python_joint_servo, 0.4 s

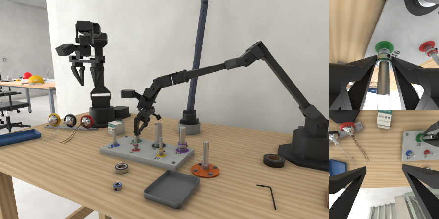R joints 37 -9 97 -1 92 37, 309 -287 240, 0 -2 -100, 0 100 -2, 66. L joints 73 40 66 -4 50 10, 252 -111 57, 18 -38 -91, 91 42 0, 27. Camera 929 377 326, -86 -47 -22, -48 88 -1
right.servo_j([0.645, -0.161, 1.699, -0.015, 1.613, 0.645])
right.gripper.move(0.066)
left.servo_j([1.270, 0.691, 1.146, -0.077, 0.873, 0.172])
left.gripper.move(0.027)

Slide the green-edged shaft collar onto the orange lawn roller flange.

left.servo_j([1.269, 0.624, 1.036, -0.066, 1.042, 0.153])
left.gripper.move(0.022)
